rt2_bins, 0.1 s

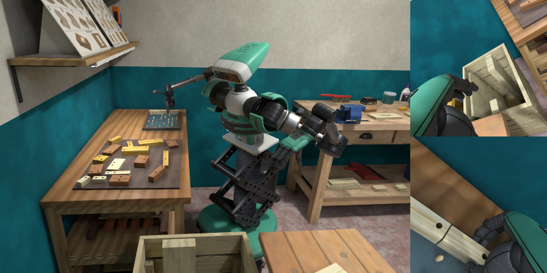R 106 -781 39, -1 1 -100, -50 -87 0, 25, tips 16 27 124, 24 67 125, 7 66 126, -10 43 56, -22 42 51. L 294 494 200, 1 0 -100, -95 31 -2, 96, tips 15 12 123, 21 -106 124, 4 -106 125, -13 -107 122, -28 -104 102. Base. Camera 1024 1011 649, -54 -75 -38, -82 57 3

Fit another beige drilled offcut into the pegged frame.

0 128 128 128 128 128 128 175 128 126 128 128 129 128 128 129 128 128 128 128 128 128 128 128 128 128 128 128 128 0 128 128 128 128 128 128 128 128 128 128 128 128 128 128 128 128 128 128
